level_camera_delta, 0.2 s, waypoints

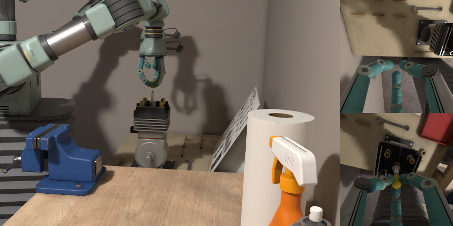R -51 185 1369, 0 100 0, -35 0 -94, 10, tips 0 -13 144, 12 7 144, -11 6 144. L -61 144 1581, 0 100 1, 44 1 -90, 14, tips 0 15 146, 13 -8 146, -13 -8 146. Base. Camera 494, 1 21 98, 100 -3 0

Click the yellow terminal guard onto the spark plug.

R500522500500500500510t500524485i470483476m529482476 L500500499500501501501t500501500i501500500m500500500 B500500500
